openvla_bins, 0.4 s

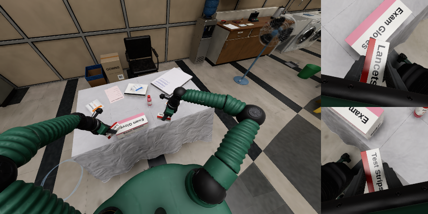R 27 68 776, -29 53 79, 23 -76 60, 40. L -322 151 712, 19 35 92, 83 44 -35, 45. Base. Camera 848, 0 -62 -79

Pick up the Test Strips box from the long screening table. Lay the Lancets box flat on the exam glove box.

129 129 128 126 100 88 72 156 100 163 128 159 168 85 128 128 128
